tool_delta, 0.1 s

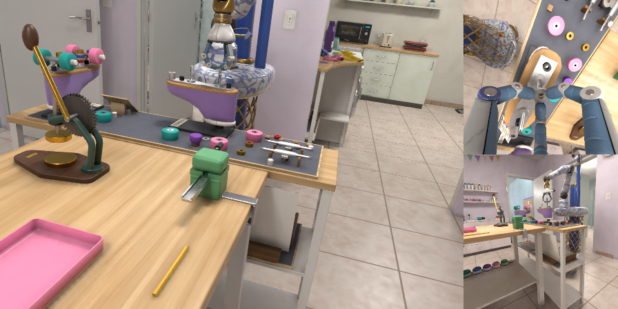R -19 228 1274, 2 100 -6, -37 -4 -93, 20, tips 0 -19 132, 16 9 133, -16 9 133. Base. Camera 1246, 4 39 92, 100 -10 0

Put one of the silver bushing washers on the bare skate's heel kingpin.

R500500503500500500485t500505498i492494494m507496496 B500500500
